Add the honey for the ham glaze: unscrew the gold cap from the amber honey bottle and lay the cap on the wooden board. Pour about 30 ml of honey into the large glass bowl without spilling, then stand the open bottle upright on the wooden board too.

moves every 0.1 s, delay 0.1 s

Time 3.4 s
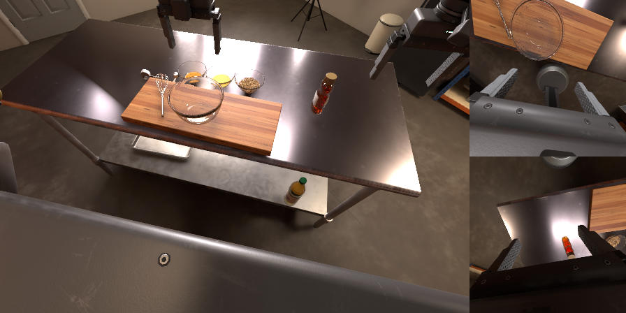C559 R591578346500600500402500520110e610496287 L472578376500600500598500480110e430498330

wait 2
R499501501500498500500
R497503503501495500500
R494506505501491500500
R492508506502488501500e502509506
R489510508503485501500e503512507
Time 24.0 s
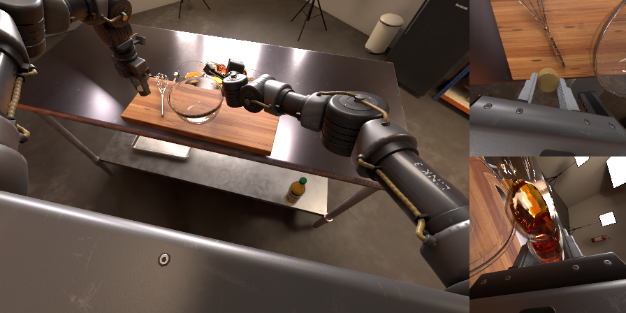C559 R492621414488537592526412539047e554576314 L410636399500600499584499446038e405545340

L478545503
L490543501501501501500
L498534500501501501500
L500523500
L500514499
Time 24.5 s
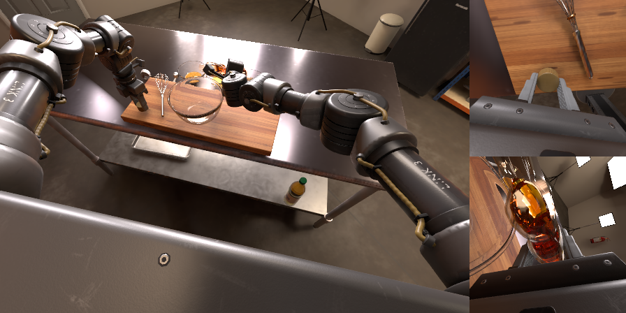C559 R492621414488538592525412540047e553576314 L404654399500600500583500444038e409559341

L501510499
hold
hold
L500502499
hold
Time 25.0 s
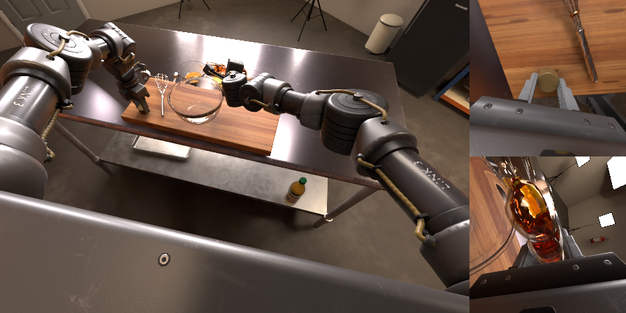C559 R492621415488538592525412539047e553576314 L404657400499600500583501444038e411563341

hold
hold
hold
hold
hold
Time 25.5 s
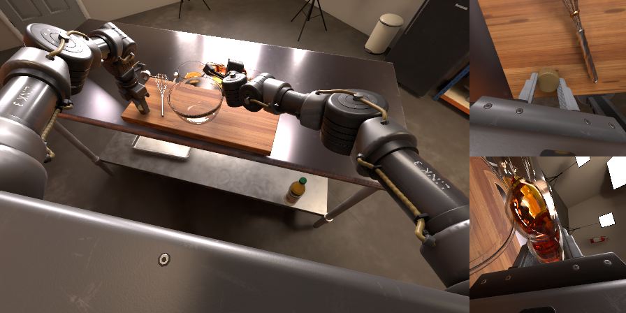C559 R492621415488538592525412539047e553576314 L404657400499600500583501444038e411563341

hold
hold
hold
L500502499500500499522
hold
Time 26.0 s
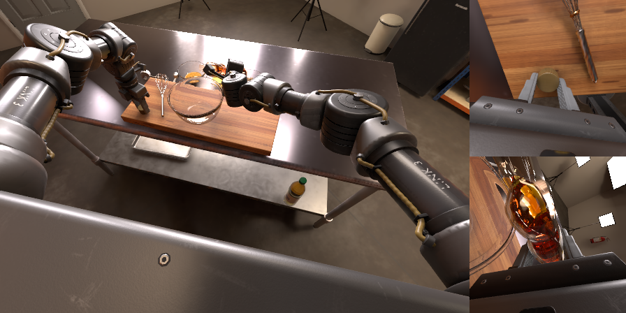C559 R492621415488538592525412539047e553576314 L404657400500600500583500444043e410563341

L500501500500500500500
hold
R501498499501499499500
R500497500501497494500 L501494499
R498496502502495488500 L501489499
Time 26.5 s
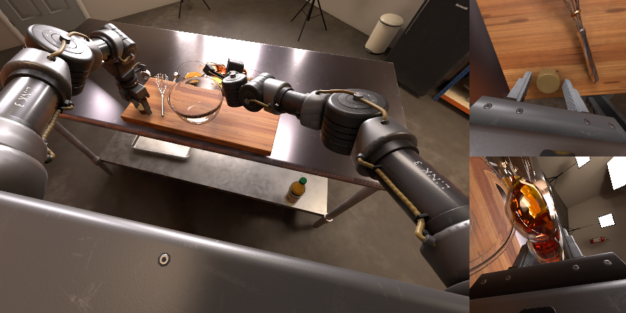C559 R492621415488537592524411539047e553576314 L404657399500600500583500444060e411563341

R495495503502494484500e486483503 L500479499
R494494504502493483500 L499471498
R494493504502493483500 L498461494
R494494502502493484500 L498456486
R495494501502494486500 L495456474
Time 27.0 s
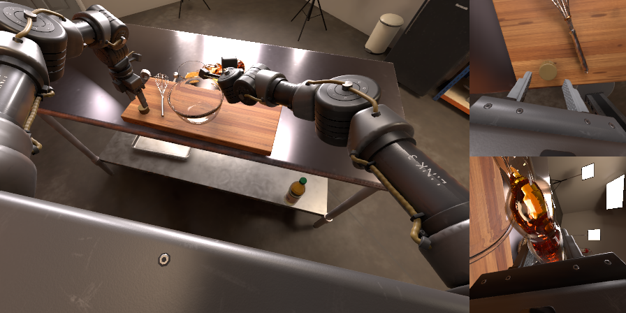C559 R490620417488538592495407538047e548570315 L403645398500600500583500444060e405554340

R495494501502495488500 L493461465
R496495500502497491500 L491468459
R496495500501498493500 L491472457
R499496500501499496500 L492477460
L494481468e472489477
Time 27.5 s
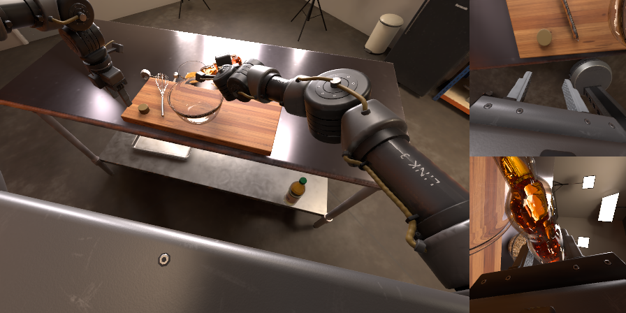C559 R488618418488538592476409534047e543567315 L400627381500600501583501444060e382539328

R501498499500499500500 L497487477e484489485
R501498500500499500500 L499492485e492490491
L500496492
hold
R499498499500500499500
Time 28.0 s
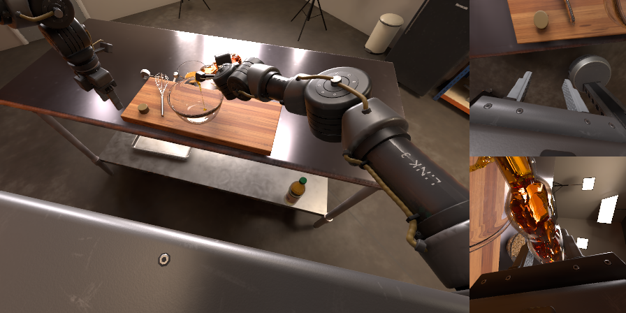C559 R487617418487538592475409534047e542566315 L398622373500600500583500444060e373534320

hold
R500497499
hold
R500497499501499499500
hold
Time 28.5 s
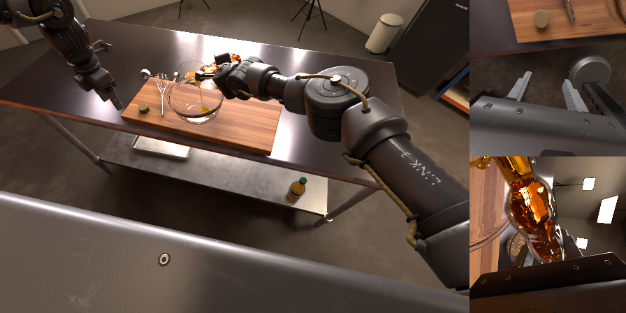C559 R487617418488538592474410534047e542566315 L398622373500600500583500444060e373534320

hold
hold
R500498499500500500500
hold
R501500498500501503500
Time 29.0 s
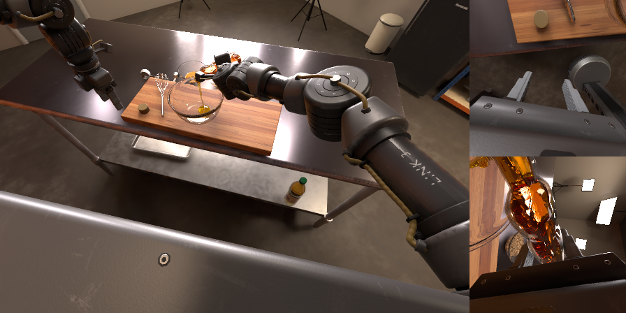C559 R487617418487537592472410533047e542566315 L398622373500600500583500444060e373534320

R503502497499503507500
R505504497498505511500
R507504497498506514500
R508504496498506515500
R507503495499506515500
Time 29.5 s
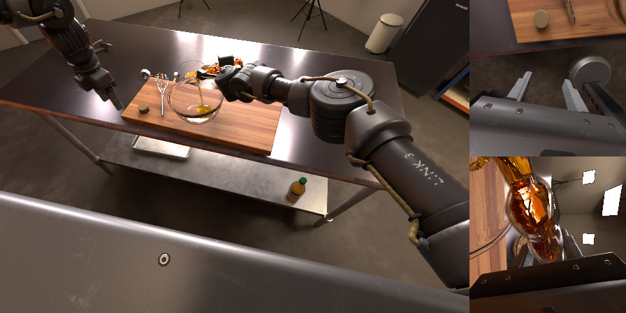C559 R489619417488538592489408537047e545568315 L398622373500600500583500444060e373534320

R506503495499506515500
R505502495498506515500
R505502496498505514500
R504501496498505513500
R502500497499503509500
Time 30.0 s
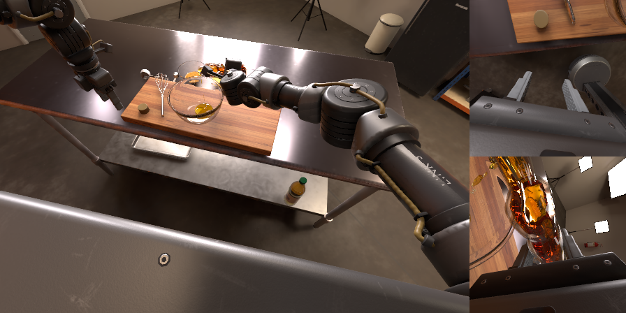C559 R492621415488538592516410540047e551572315 L398622373500600500583500444060e373534320

R501498498500502504500
hold
hold
hold
R500499499
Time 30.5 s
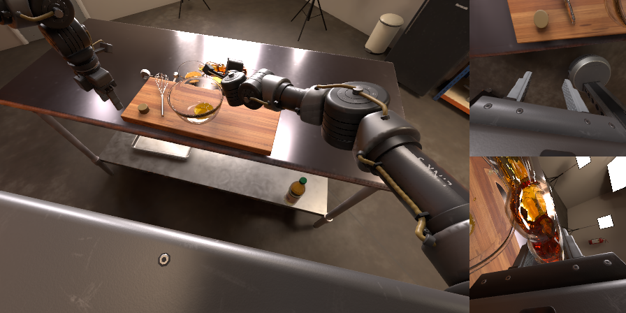C559 R492621415488538592522411539047e553573315 L398622373500600500583500444060e373534320

hold
hold
hold
hold
hold
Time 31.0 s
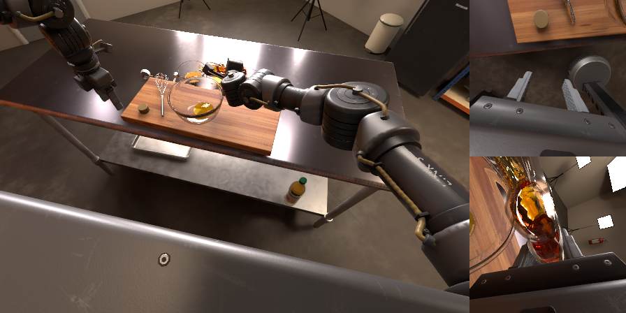C559 R492621415488538592522411540047e553573315 L398622373500600500583500444060e373534320

hold
hold
hold
hold
hold
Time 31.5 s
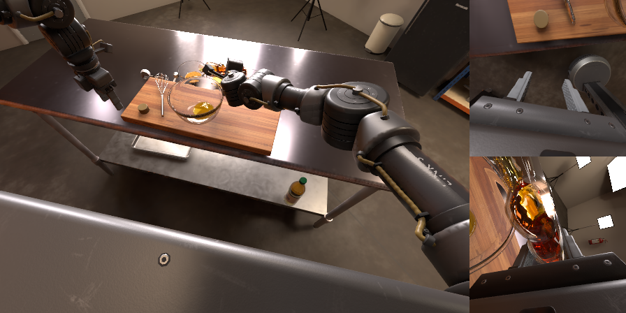C559 R492621415488538592522411540047e553573315 L398622373500600500583500444060e373534320

hold
R501499498500501504500
R502500497499503508500
R503501495498506514500
R502501493498508519500
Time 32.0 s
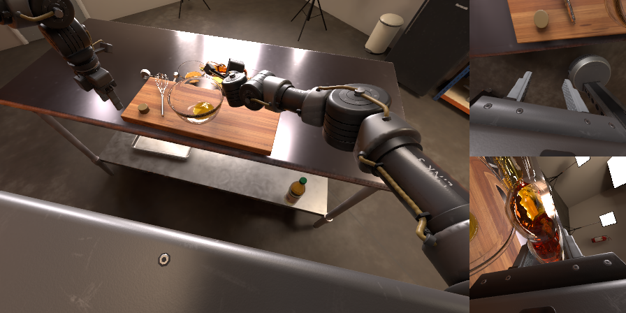C559 R492621414488538592529413540047e554574315 L398622373500600500583500444060e373534320

R504501493498509522500
R505501493498509522500
R508501495498508522500
R511503495497508522500
R513505493497508522500
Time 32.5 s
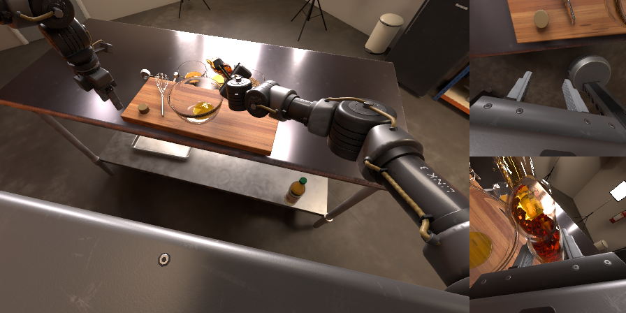C559 R496623411487538592568436536047e561582313 L398622373500600500583500444060e373534320

R515508489497508522500e520523490
R516510485497507523500
R517512482497507523500
R517512481497506523500
R515513481497506522500
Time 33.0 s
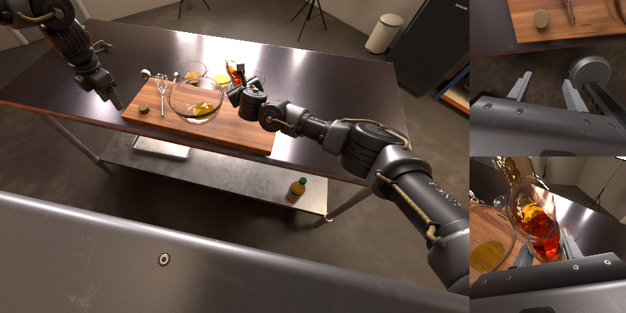C559 R503628405484538591589465529047e570592308 L398623373500600500583500444060e373534320

R515514481496506522500
R513517482496506521500
R510524487497504516500
R505529492499502509500
R502526497
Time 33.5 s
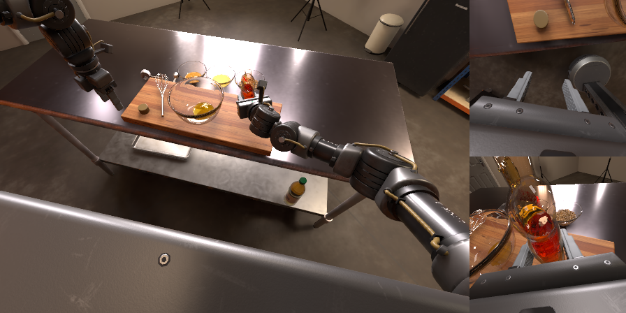C559 R509638397480537591597498522047e579603300 L398623373500600500583500444060e373534321

R500519498
R500511500500500500500
R500509499
L500499499
R500501498
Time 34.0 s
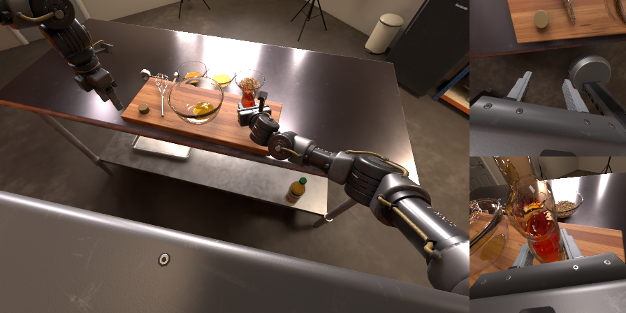C559 R509646397480537591598500522047e577607297 L398623373500600500583500444060e373534320

hold
hold
hold
hold
hold
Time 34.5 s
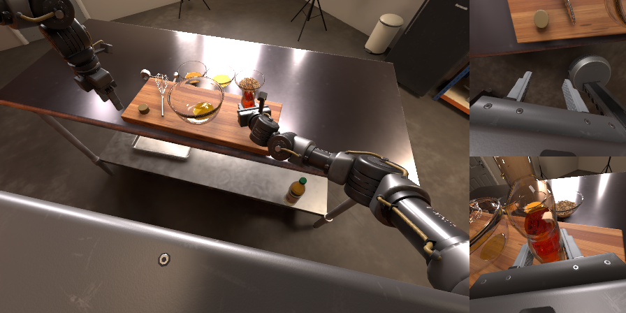C559 R509646397480537591598500522047e577607297 L398623373500600500583500444060e373534320

hold
hold
hold
hold
hold
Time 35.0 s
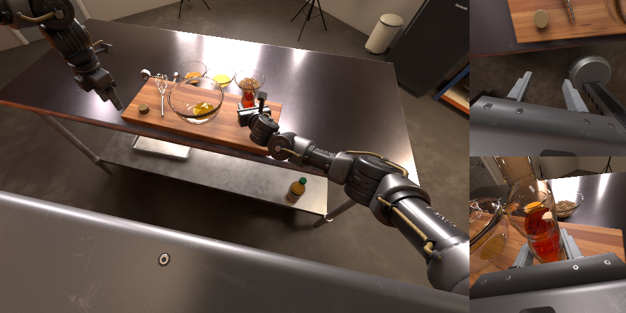C559 R509646397480537591598500522047e577607297 L398623373500600500583500444060e373534320

hold
R501500500500500500529
hold
hold
hold
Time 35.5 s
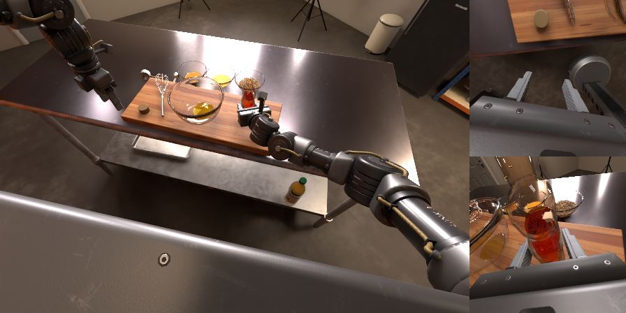C559 R509646397480537590598500522061e577607297 L398623373500600500583500444060e373534321

hold
hold
R500500499
R501498495
R502495488
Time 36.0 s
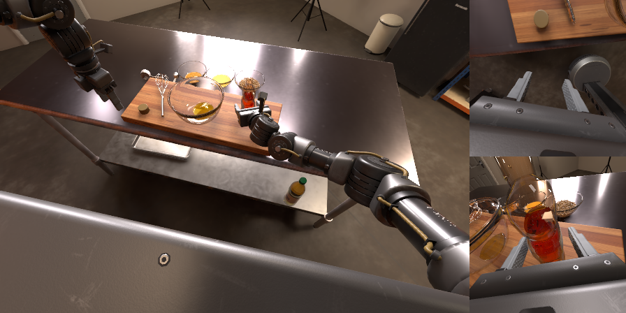C559 R509646397480537591598500522076e577607297 L398623373500600500583500444060e373534321

R505490478
R508485469
R509477462
R509469459
R508464466
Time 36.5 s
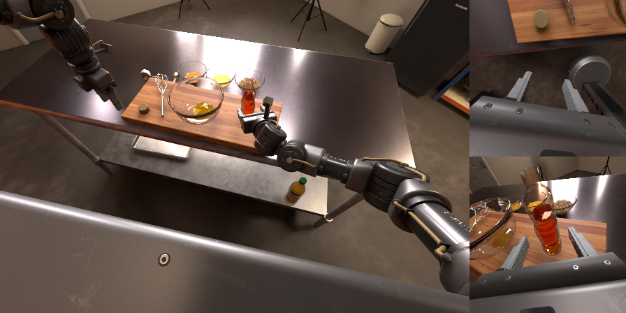C559 R512639383480537590598500522076e587608294 L398623373500600500583500444060e373534321

R506464475
R503472485
R501481491
R501491496
hold
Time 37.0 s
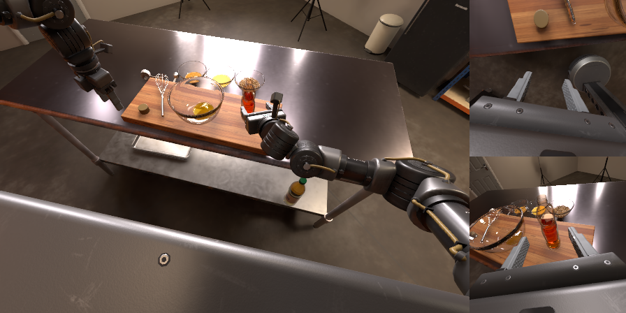C559 R514626373480537590598500522076e596604294 L398623373500600500583500444060e373534321

hold
hold
hold
hold
R499500501
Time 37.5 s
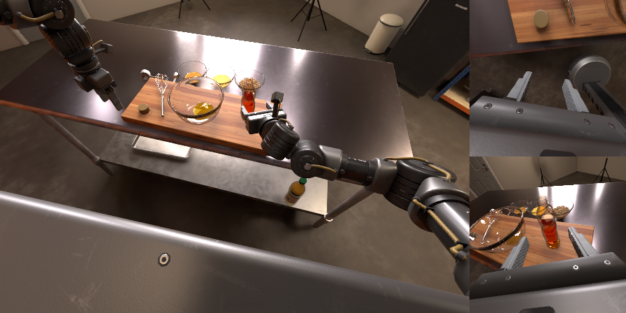C559 R514625373480537591598500522076e596604294 L398623373500600500583500444060e373534321

hold
hold
hold
hold
hold
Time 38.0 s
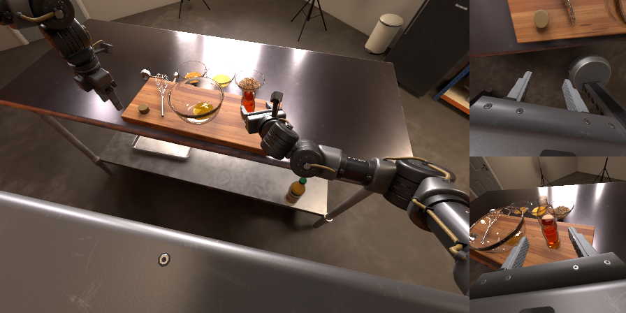C559 R514625373480537591598500522076e596604294 L398623373500600500583500444060e373534321

hold
hold
hold
hold
hold
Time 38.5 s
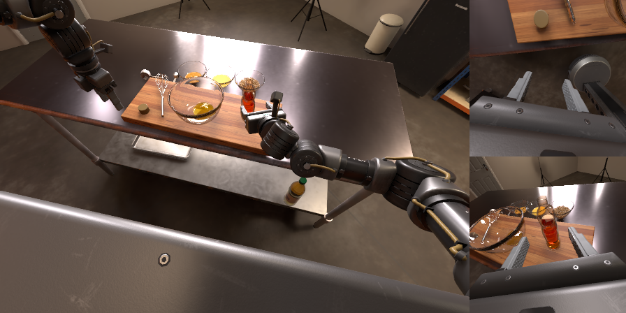C559 R514625373480537591598500522076e596604294 L398623373500600500583500444060e373534321

hold
hold
hold
hold
hold
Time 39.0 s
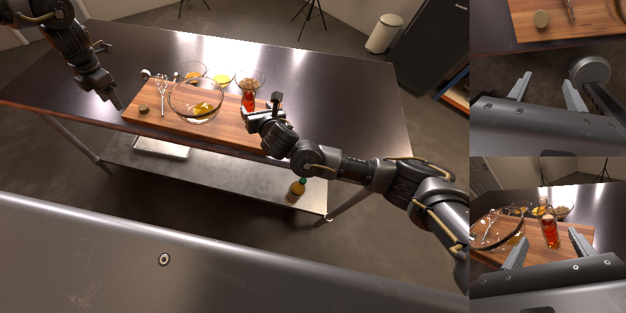C559 R514625373480537591598500522076e596604294 L398623373500600500583500444060e373534321

done
